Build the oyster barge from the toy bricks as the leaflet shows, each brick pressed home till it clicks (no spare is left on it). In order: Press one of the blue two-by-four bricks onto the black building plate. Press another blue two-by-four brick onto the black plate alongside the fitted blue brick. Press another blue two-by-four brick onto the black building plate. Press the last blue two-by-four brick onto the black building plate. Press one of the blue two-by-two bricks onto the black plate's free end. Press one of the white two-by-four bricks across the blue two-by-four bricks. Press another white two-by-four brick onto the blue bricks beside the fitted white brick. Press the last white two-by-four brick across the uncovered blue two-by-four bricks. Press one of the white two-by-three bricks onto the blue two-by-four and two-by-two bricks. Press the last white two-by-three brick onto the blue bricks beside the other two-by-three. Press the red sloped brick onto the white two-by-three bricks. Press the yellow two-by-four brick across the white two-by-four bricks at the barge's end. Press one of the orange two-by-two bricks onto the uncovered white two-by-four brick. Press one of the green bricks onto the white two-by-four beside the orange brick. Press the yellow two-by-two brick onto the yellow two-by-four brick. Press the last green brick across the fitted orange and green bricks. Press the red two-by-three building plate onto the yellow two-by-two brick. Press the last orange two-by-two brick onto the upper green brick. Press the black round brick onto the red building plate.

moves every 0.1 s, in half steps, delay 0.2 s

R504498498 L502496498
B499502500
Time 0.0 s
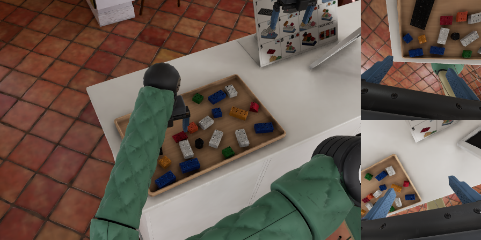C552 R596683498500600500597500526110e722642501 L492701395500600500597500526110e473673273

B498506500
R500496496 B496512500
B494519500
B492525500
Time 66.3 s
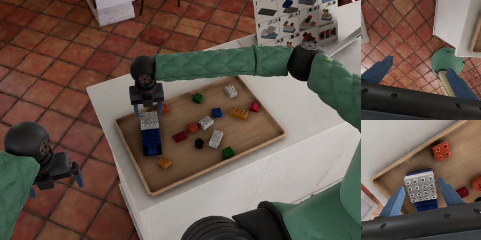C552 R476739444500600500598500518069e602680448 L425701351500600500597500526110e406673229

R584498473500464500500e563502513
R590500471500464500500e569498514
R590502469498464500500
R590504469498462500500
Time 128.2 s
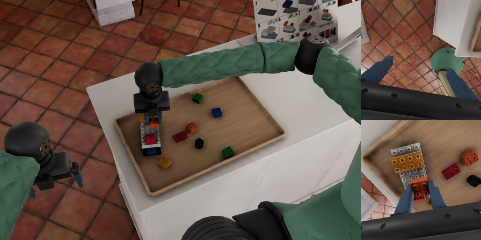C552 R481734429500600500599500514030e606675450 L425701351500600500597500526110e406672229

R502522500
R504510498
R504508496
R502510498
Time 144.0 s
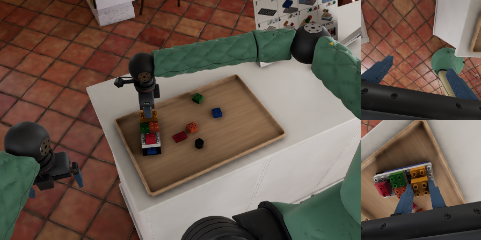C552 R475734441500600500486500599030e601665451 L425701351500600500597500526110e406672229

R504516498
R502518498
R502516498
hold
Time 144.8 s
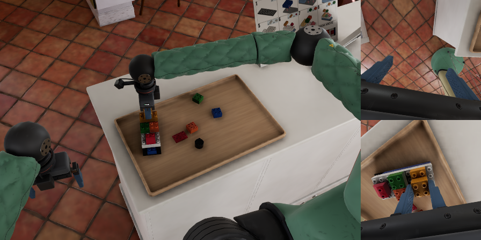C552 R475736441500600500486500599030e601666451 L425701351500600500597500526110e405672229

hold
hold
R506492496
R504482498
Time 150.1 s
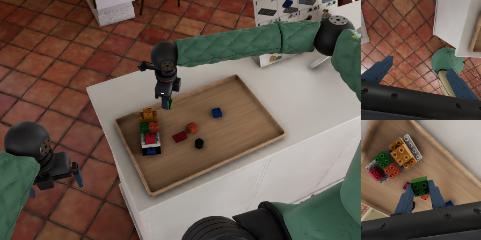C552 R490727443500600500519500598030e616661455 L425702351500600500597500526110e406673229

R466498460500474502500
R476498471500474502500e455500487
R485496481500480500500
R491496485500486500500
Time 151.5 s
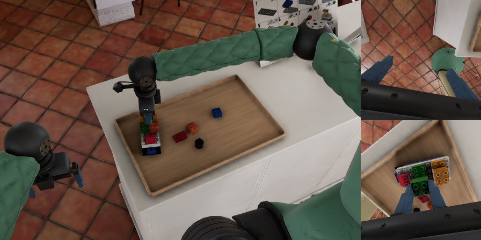C552 R477727429500600500487500599030e601661451 L425701351500600500597500526110e406672229

R502532498
R502528498
R502518498
R502510500
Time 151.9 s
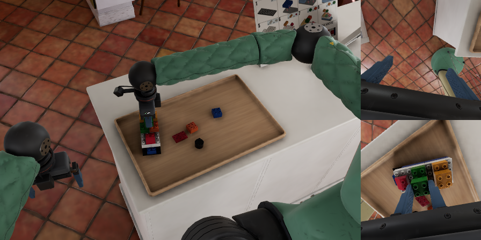C552 R477733429500600500486500599030e601664451 L425701351500600500597500526110e406672229

R504508498
R504510498
R504516498
R504520498
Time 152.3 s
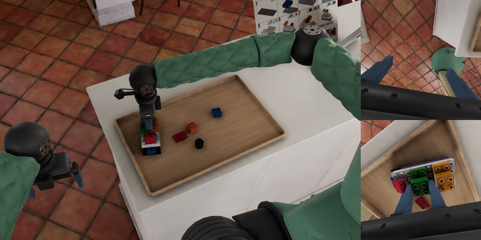C552 R477735429500600500486500599030e601666451 L425701351500600500597500526110e406672229

R504518498
hold
hold
R504508498
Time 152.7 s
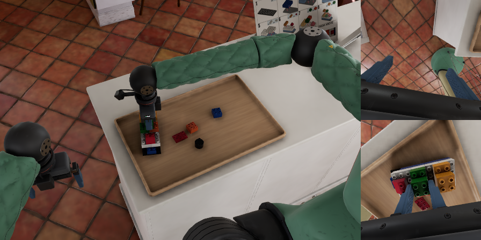C552 R477736429500600500486500599030e601667450 L425701351500600500597500526110e405672229

R504498498500500500510e488496497
R504496498500500500506
hold
hold
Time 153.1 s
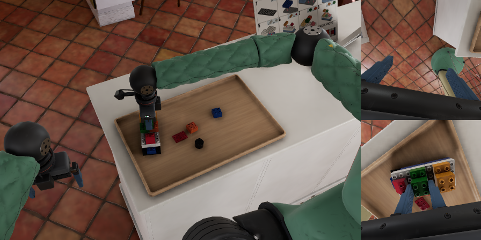C552 R476736429500600500486500599030e601666451 L425702351500600500597500526110e405672229

R504494496
R504484496
R504472498
R506466498500498500500
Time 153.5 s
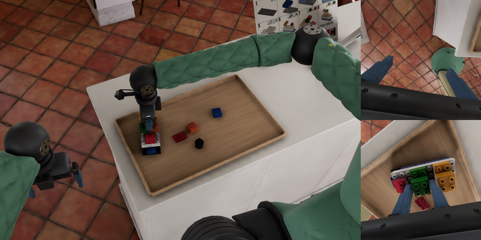C552 R477736429500600500486500599036e601666451 L425701351500600500597500526110e406672229

R514466499500494500500
R536478496500486500500
R560494493500478500507
R577516492500474500500
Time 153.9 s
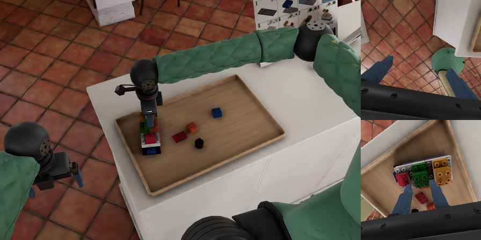C552 R479729429500600500483500598036e603663452 L425702351500600500597500526110e406672229

R583532493500472500500e557510511
R575548492500470500500
R558556493500472500500
R536548494500478500500
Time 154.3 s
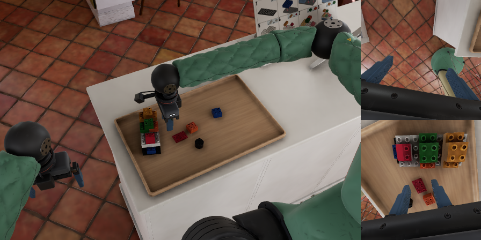C552 R493733428500600500466500594043e616663455 L425701351500600500597500526110e406672229

R524532497500484500500
R512510497
hold
hold
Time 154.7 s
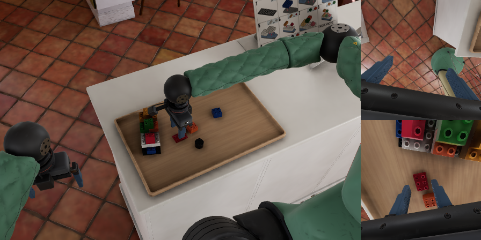C552 R502744427500600500450500586043e623668455 L425701351500600500596500526110e406673229

R502498500
R502502500
R502518498
R502532498
R502536498
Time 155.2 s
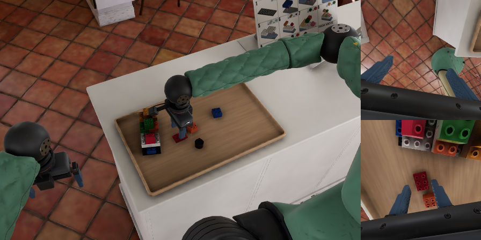C552 R502744427500600500450500587043e624668455 L425701351500600500597500526110e406673229

R502530498
R502520498
R502512498
hold
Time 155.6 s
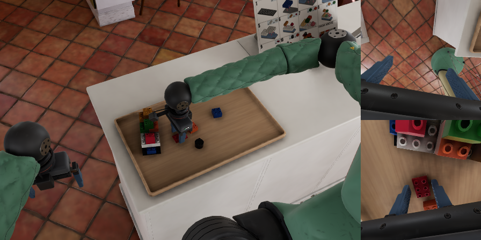C552 R502752427500600500450500587043e624672454 L425701351500600500597500526110e406673229

hold
R502496500500500500477
hold
hold
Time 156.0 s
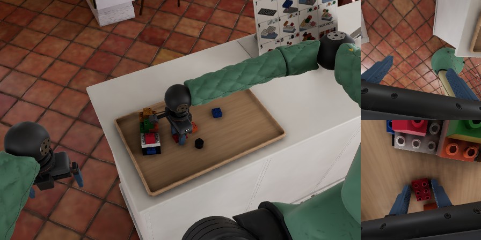C552 R502754427500600500450500587043e623674454 L425701351500600500597500526110e406673229

hold
hold
hold
hold
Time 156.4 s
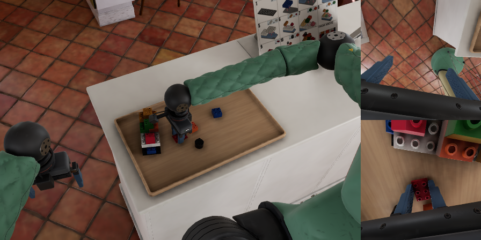C552 R502754427500600500450500587031e623674454 L425701351500600500597500526110e406673229

hold
R504484498
R502466498e488482501
R500442500500498500500e492466506
R496426502500494500500
R483418509500480500500
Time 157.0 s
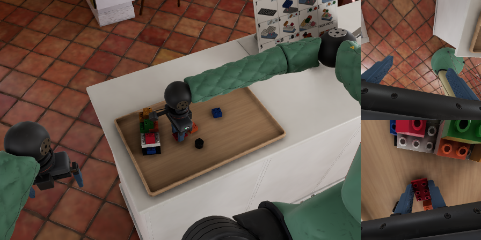C552 R502749427500600500450500586031e623671455 L425701351500600500597500526110e406672229

R467416516500466500500
R453432525500452500500
R442454529500440500500
R438476531502436500500e431482488
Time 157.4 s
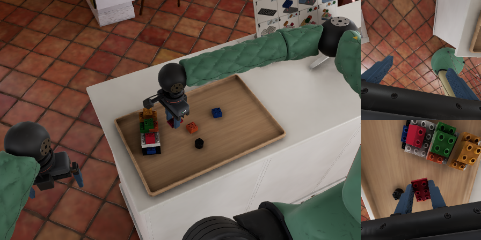C552 R496732430500600500434500576031e621662456 L425701351500600500597500526110e406673229

R442492529502436500500e433488486
R451496525502436502500e443496487
R461496522502438502500e453502487
R469496516500438502500e457506488
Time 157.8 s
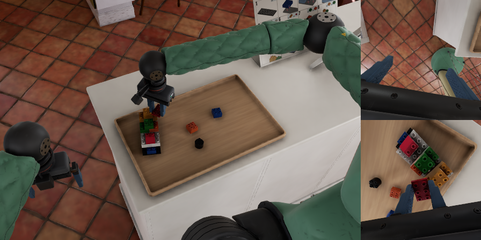C552 R483728437501600500407501537031e609657454 L425702351500600500597500526110e406672229

R477496513500444502500e466502490
R486496507502460502500
R492496506502474500500
R498500500500488500500
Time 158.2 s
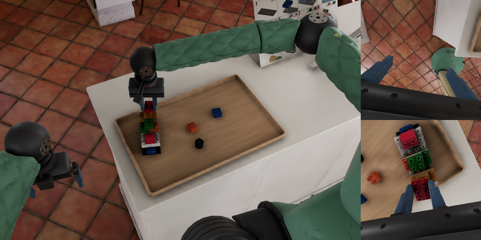C552 R476728441500600500400500494031e602656452 L425702351500600500597500526110e406672229

R502504498
hold
hold
hold
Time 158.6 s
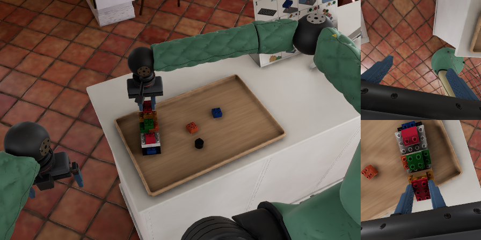C552 R475729441500600500401500486031e601656452 L425701351500600500597500526110e406673229

R502506498
R502514498
R502514498500498500500
R502508500
R502508500
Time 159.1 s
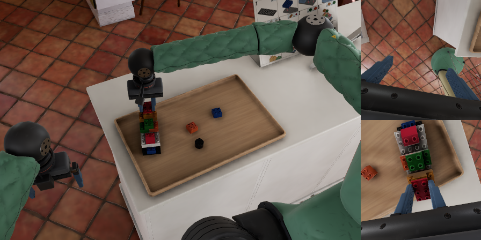C552 R475731441500600500401500486031e601658452 L425701351500600500597500526110e406673229

R502510498
R504516498
R504520498
hold
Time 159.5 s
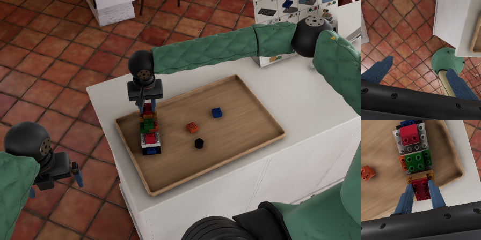C552 R475733441500600500401500485031e600659451 L425701351500600500597500526110e406673229

hold
R504516498
hold
R504514498
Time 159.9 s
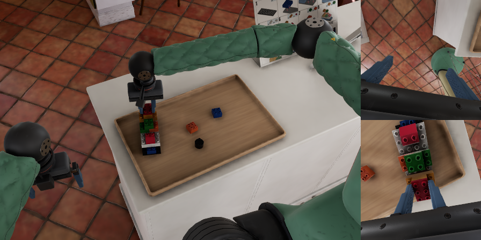C552 R475733441500600500401500485031e600659451 L425701351500600500597500526110e405672229

R504506498
R504498498500500500510
R504496498500500500506
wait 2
R502492496
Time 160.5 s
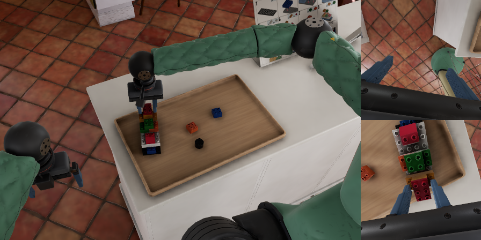C552 R475733441500600500401500485041e601659451 L425702351500600500597500526110e405673229

R502484498
R504474498
R512472499500498500500
R524476497500492500500e506488502
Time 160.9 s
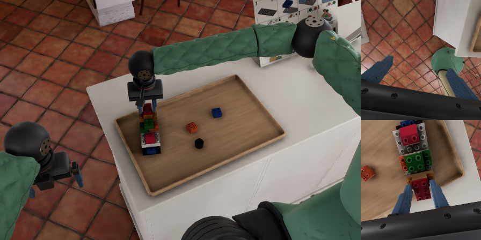C552 R475732441500600500401500485037e601659452 L425701351500600500597500526110e406673229

R550484495500486500500e534486510
R575494492500480500507
R593508489500476500500
R599518487500476500500
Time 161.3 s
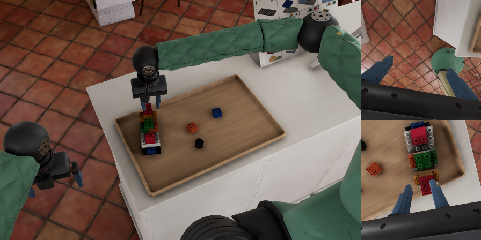C552 R480728441500600500402500480037e606655453 L425701351500600500597500526110e406672229

R597536489500476500500
R587546489500476500500e564522506
R575550490500476500500e552518503
R558546493498478498500e536522500
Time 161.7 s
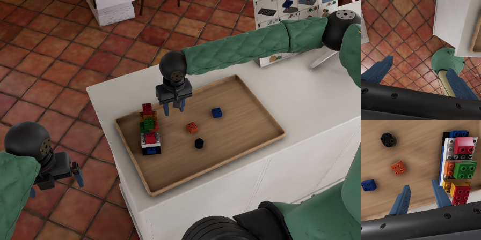C552 R500732439499600501407500462044e625657457 L425701351500600500597500526110e406673229

R538534494498482498500
R524522495500486500500
R514508497
hold
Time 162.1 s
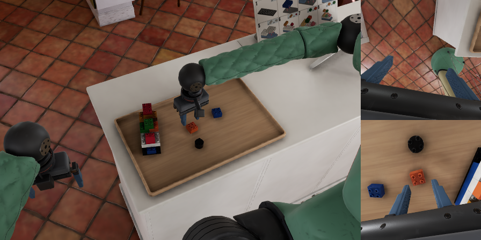C552 R513743438500600500415500448044e635661457 L425701351500600500596500526110e406673229

hold
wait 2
R502498500
R500498500
hold
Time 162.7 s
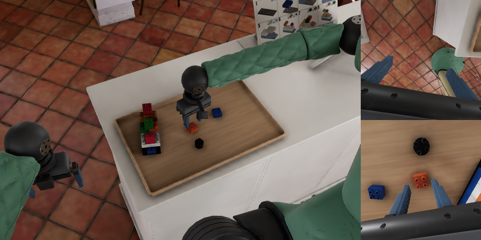C552 R515744437500600500416500445044e637661457 L425701351500600500597500526110e406673229

hold
hold
R502512498
R502526498
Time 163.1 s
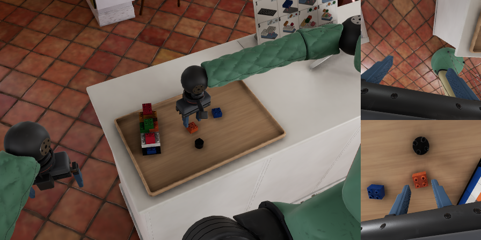C552 R514744438500600500416500445044e637661457 L425701351500600500597500526110e406673229

R504530498
R504526498
R504520498
R502510498
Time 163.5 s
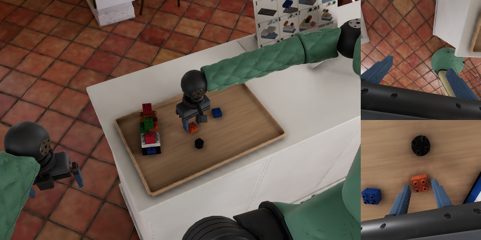C552 R514750438500600500416500445044e636664457 L425701351500600500597500526110e406673229

R502502500
hold
R502498498500500500477
hold
hold
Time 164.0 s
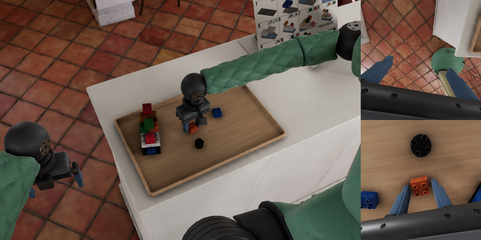C552 R514752438500600500416500445044e636666456 L425701351500600500597500526110e406673229

hold
hold
hold
R504484500
R502468500
